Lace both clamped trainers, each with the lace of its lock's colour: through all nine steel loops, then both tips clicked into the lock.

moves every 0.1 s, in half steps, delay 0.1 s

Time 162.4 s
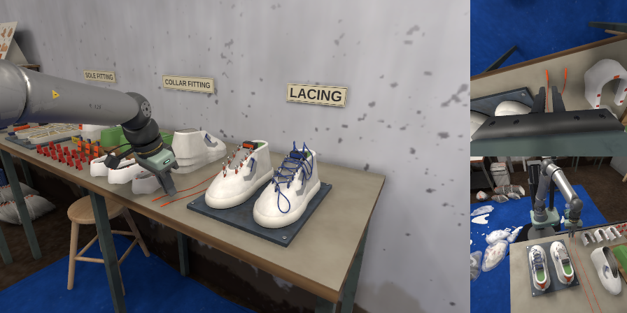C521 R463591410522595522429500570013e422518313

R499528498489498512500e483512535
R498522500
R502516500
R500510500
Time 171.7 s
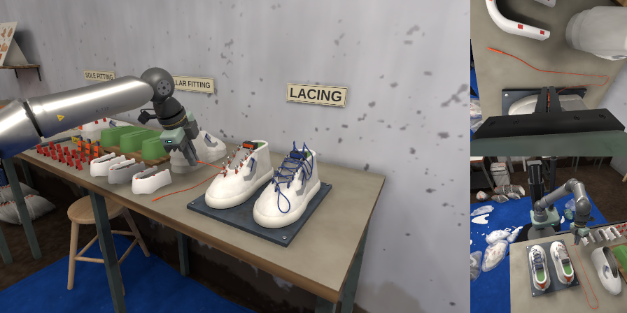C521 R474578430527592528523466591004e395546354

R426510533495474503500e485502492
R466516488484464500500
R506520442470454495500
R529526408463450493500
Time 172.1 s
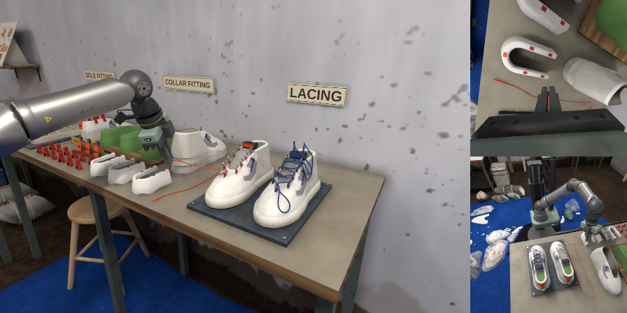C521 R458581436520594527505472596004e391547352

R538534396463448491500
R538546411473436491500e504468460
R531554431485428494500e509464453
R512546451493440496500
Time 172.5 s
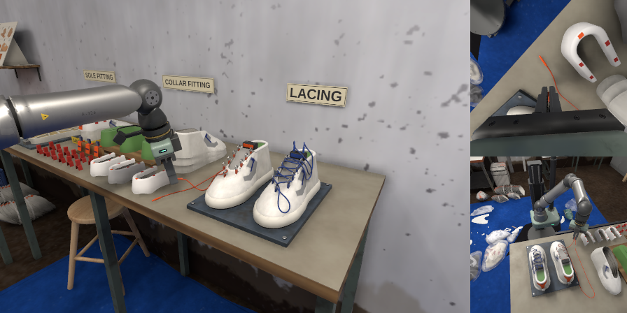C521 R465589416518598511462496592004e393540344

R496532466496460499500
R486516480498480500500
R486506488500494500510
R489500493500500500509
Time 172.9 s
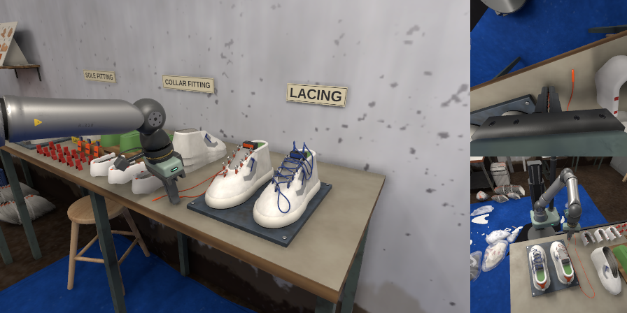C521 R466596408515598513434500575004e394534336

R497500497
hold
R500498500
R500484500495500505500
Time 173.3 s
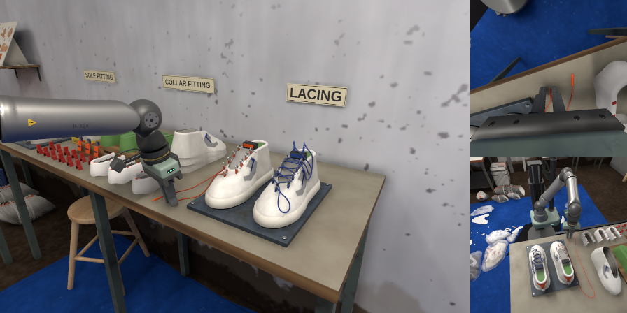C521 R464597407515598513434500575013e393533334

R497470503492500508500
R487462518500494502500
R473462535508486494500
R465486543506488493500e482510506
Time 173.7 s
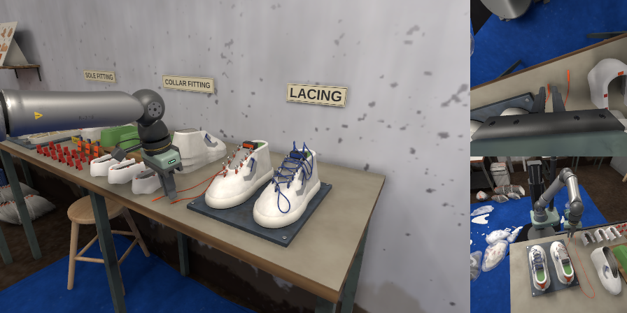C521 R463591409512599511433500574013e395533335

R465512543
R477516527
hold
R500500502502500500500
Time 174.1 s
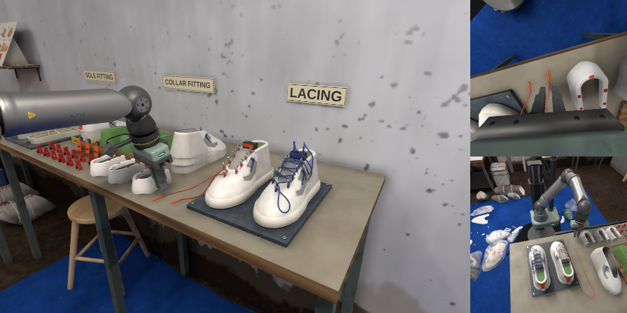C521 R456591417514598514429500570013e392535337

hold
R500502500
R497512497
R495522495
